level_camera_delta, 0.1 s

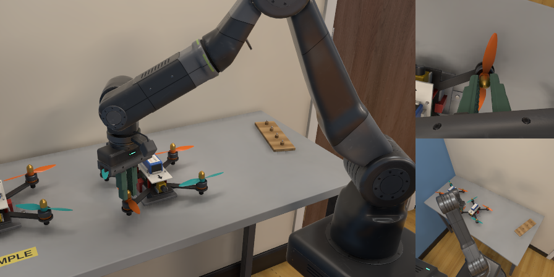R -163 548 818, 0 100 0, -66 0 -75, 14. Camera 624, 1 45 89, 100 -3 0

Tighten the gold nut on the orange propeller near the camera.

R500500499500559500495
